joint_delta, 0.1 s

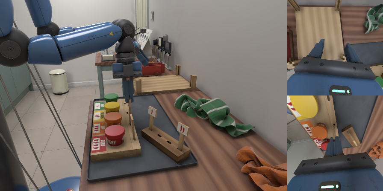R joints -21 1 99 -15 -105 108, 420 -144 131, 0 -26 -97, 100 -1 0, 4. L joints 12 1 97 18 -65 150, 568 254 160, 60 -16 -79, -26 -97 0, 67. Torso joints 845. Base. Camera 345 -754 400, 19 90 -39, 98 -21 -1

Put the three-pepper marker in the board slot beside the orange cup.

R499501493501506502496 B500500500
